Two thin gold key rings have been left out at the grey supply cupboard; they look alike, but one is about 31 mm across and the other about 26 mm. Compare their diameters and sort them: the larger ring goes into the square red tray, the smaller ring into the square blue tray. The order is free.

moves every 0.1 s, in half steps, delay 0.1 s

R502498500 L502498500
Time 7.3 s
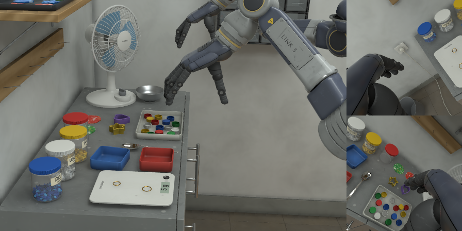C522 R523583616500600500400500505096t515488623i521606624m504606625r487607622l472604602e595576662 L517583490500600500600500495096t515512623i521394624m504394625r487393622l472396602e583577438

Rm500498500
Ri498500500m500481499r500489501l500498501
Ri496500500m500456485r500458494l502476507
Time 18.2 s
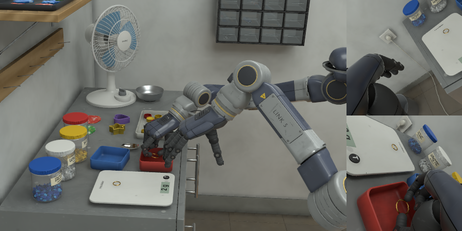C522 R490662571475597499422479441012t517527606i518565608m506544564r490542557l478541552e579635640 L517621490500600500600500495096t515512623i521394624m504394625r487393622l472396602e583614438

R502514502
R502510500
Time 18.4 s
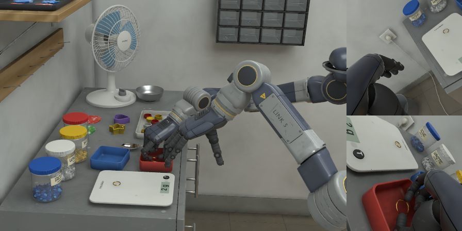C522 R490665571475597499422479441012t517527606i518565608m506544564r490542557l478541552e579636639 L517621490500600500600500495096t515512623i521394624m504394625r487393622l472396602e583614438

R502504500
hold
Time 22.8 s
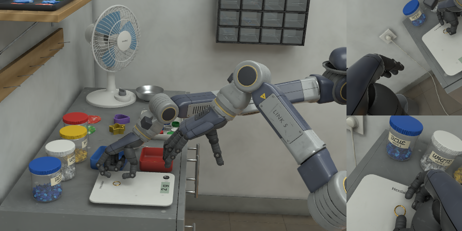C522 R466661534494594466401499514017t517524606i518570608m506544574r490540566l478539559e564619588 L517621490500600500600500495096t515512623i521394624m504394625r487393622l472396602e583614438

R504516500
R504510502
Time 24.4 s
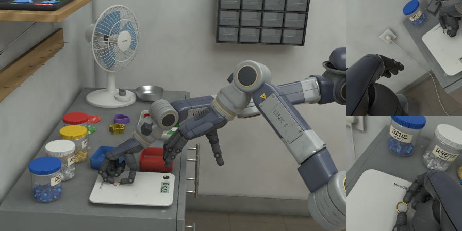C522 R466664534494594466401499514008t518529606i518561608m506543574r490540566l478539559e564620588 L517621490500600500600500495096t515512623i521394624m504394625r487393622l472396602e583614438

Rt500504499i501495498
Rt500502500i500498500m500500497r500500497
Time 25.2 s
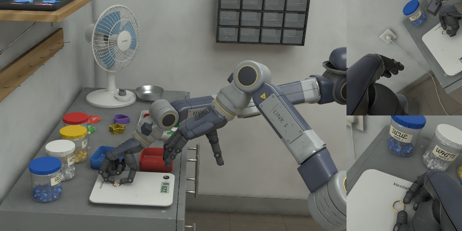C522 R467664534494594466401499514005t518531606i518560608m506544567r490541560l478540554e564620588 L517621490500600500600500495096t515512623i521394624m504394625r487393622l472396602e583614438

R502478502504496504500
R504462502513488509500t500502499i500498499
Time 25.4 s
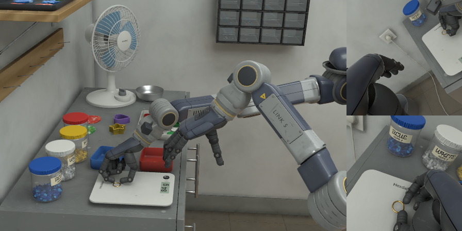C522 R467664534495594466401499514003t518533606i519557607m506544566r490542559l478541553e564620588 L517621490500600500600500495096t515512623i521394624m504394625r487393622l472396602e583614438

R501452510521482511500i500499500
R499458520519484509500t500503501i500498502m500499509r500498508l501498507
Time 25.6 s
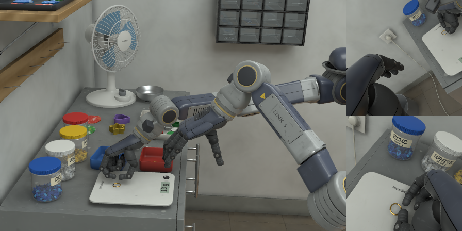C522 R466660534493595471401495509001t518534605i519555606m506545565r490542558l478541553e564619589 L517621490500600500600500495096t515512623i521394624m504394625r487393622l472396602e583614438

R499480516t500504501i500497502
R502494506i500497501
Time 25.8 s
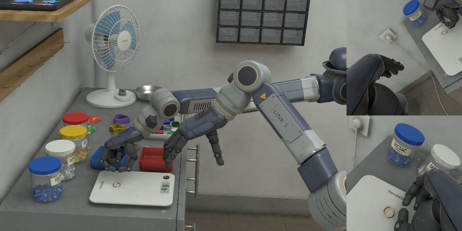C522 R466655536491597478400491502000t518535605i519555607m506544568r490541560l479540555e563617590 L517620490500600500600500495096t515512623i521394624m504394625r487393622l472396602e583614438

Rt499503501i500497500
Rt499503501
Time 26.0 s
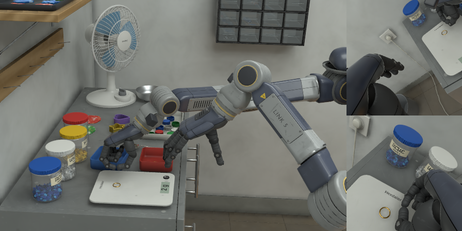C522 R466655537491597478400491502000t518538606i519553608m506543574r490540566l479539560e563616590 L517621490500600500600500495096t515512623i521394624m504394625r487393622l472396602e583614438

R504498502t500499500i500503500
R504502498496504500500t500490499i498512499
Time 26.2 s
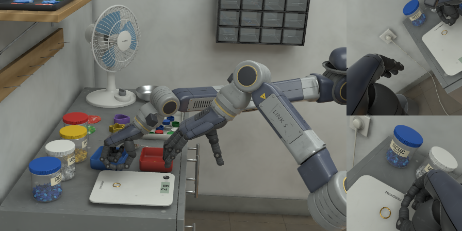C522 R466655536491597478400491502000t517539607i519552608m506543574r490540566l479539560e563616590 L517621490500600500600500495096t515512623i521394624m504394625r487393622l472396602e583614438

R504508494492510497500t499486499i498517499
R507514486488516493500t499488501
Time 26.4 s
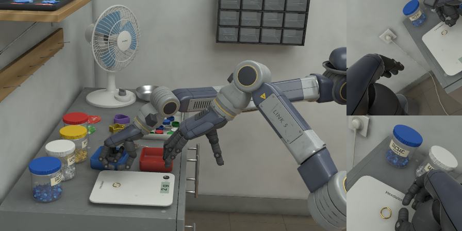C522 R466655536491597477400492504003t517534606i518560608m506544574r490540566l479539560e563616590 L517621490500600500600500495096t515512623i521394624m504394625r487393622l472396602e583614438

R507520480484522493500t500493500
R507518482486522493500
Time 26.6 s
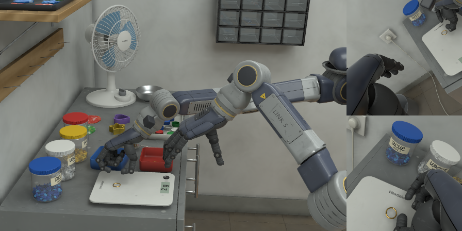C522 R466657534492596472401495511016t517526607i517569607m506544574r490540566l479539560e564617588 L517621490500600500600500495096t515512623i521394624m504394625r487393622l472396602e583614438

R507514490490518493500
R506506496494510498500
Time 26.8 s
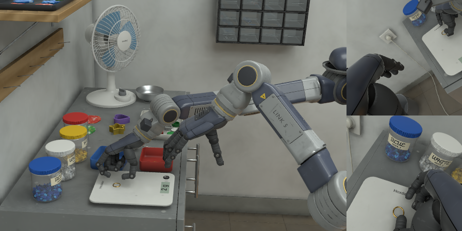C522 R466659532492595468402498520018t517524606i517570607m506544574r490540566l479539560e564617585 L517621490500600500600500495096t515512623i521394624m504394625r487393622l472396602e583614438

hold
hold
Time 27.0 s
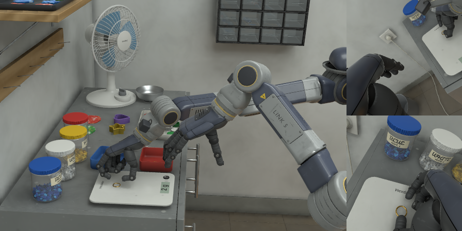C522 R467660531492594467403499522018t517524606i517570607m506544574r490540566l479539560e564617584 L517621490500600500600500495096t515512623i521394624m504394625r487393622l472396602e583614438

hold
R504504500
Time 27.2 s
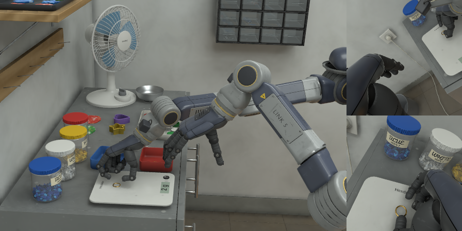C522 R467660531492594467403499522018t517524606i517570607m506544574r490540566l479539560e564617584 L517621490500600500600500495096t515512623i521394624m504394625r487393622l472396602e583614438

R504512500498500500500
R504516502
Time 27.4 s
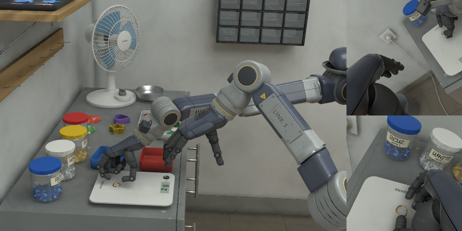C522 R466661531492594467403499522018t517524606i517570607m506544574r490540566l479539560e565617584 L517621490500600500600500495096t515512623i521394624m504394625r487393622l472396602e583614438

R504516504
R504512502
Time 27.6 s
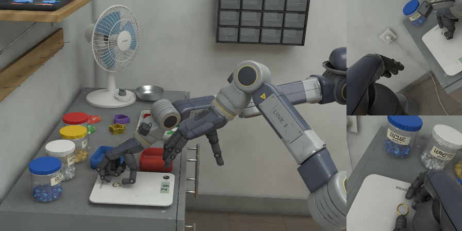C522 R466663531492594466403500522018t517524606i517570607m506544574r490540566l479539560e565618584 L517621490500600500600500495096t515512623i521394624m504394625r487393622l472396602e583614438

R504506500
hold
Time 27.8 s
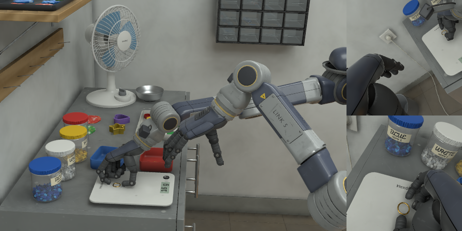C522 R466664531492594466403500522018t517524606i517570607m506544574r490540566l479539560e565619583 L517621490500600500600500495096t515512623i521394624m504394625r487393622l472396602e583614438

Rt500500501
R504500502
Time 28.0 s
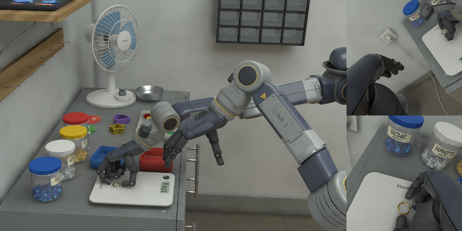C522 R466664531492594466403500522018t517524606i517570607m506544574r490540566l479539560e565619583 L517620490500600500600500495096t515512623i521394624m504394625r487393622l472396602e583614438

hold
Rt500504500i500496500
